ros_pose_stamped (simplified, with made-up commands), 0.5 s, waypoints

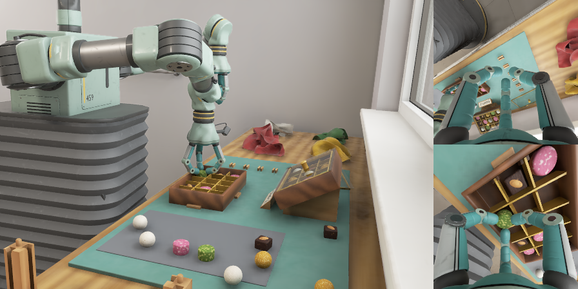R 395 60 49, 0 0 -100, 43 -90 0, 24, tips 0 -23 132, 17 9 133, -17 9 132. L 362 347 230, 1 0 -100, 8 100 0, 15, tips 0 15 147, 14 -8 147, -13 -8 147. Base. Camera 676 -999 384, -22 95 -22, 97 23 4
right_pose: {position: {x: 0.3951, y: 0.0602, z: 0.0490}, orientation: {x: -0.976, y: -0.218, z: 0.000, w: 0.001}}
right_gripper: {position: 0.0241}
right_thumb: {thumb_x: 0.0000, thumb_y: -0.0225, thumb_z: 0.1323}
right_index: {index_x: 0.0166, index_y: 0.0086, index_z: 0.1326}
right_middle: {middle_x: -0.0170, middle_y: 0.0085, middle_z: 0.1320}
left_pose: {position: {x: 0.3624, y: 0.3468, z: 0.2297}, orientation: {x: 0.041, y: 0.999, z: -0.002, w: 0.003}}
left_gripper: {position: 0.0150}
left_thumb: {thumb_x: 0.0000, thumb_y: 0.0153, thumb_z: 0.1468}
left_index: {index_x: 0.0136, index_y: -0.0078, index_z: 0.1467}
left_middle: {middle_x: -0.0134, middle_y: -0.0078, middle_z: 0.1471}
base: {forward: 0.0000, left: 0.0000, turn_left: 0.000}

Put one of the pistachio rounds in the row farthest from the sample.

right_pose: {position: {x: 0.3951, y: 0.0602, z: 0.0474}, orientation: {x: -0.976, y: -0.218, z: 0.000, w: 0.001}}
right_gripper: {position: 0.0260}
right_thumb: {thumb_x: 0.0000, thumb_y: -0.0245, thumb_z: 0.1323}
right_index: {index_x: 0.0181, index_y: 0.0091, index_z: 0.1331}
right_middle: {middle_x: -0.0183, middle_y: 0.0091, middle_z: 0.1324}
left_pose: {position: {x: 0.3625, y: 0.3466, z: 0.2298}, orientation: {x: 0.041, y: 0.999, z: -0.001, w: 0.003}}
left_gripper: {position: 0.0152}
left_thumb: {thumb_x: 0.0000, thumb_y: 0.0161, thumb_z: 0.1468}
left_index: {index_x: 0.0128, index_y: -0.0072, index_z: 0.1467}
left_middle: {middle_x: -0.0126, middle_y: -0.0073, middle_z: 0.1471}
base: {forward: 0.0000, left: 0.0001, turn_left: 0.000}
